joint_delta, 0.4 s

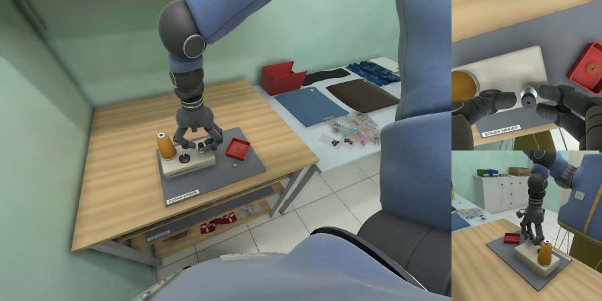R joints 128 20 -119 132 -56 17 -61, 526 -21 92, 0 0 -100, -18 -98 0, 28, tips 0 -26 158, 15 24 160, -15 25 160. Torso joints 517. Camera 129 -21 547, 61 -14 -78, -23 -97 0

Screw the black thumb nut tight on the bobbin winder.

R517491484504519501047501t500499500i500501500m500500500 T499
